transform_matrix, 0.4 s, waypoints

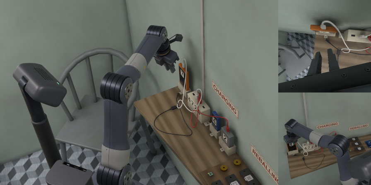R 575 -17 180, 25 -9 -96, -32 -95 0, 18. Base. Camera -796 -705 1475, 62 39 -68, 44 -89 -11
matrix: 0.913 -0.325 0.248 0.575 -0.313 -0.946 -0.088 -0.017 0.263 0.002 -0.965 0.180; gripper: 0.018
base: 0.000 0.000 0.000

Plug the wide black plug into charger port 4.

matrix: 0.987 0.126 0.102 0.556 0.125 -0.992 0.013 -0.014 0.103 0.000 -0.995 0.170; gripper: 0.028
